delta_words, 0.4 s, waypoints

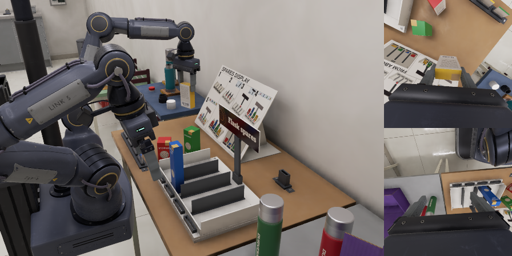R -108 374 629, 19 98 8, -40 0 92, 110. L -33 434 1311, 0 100 1, -72 0 70, 57. Base. Camera 667, -1 43 90, 100 3 0

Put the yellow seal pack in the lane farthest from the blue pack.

R right 0 L right 12 up 26 near 90 cw 33 close 2 B500500500
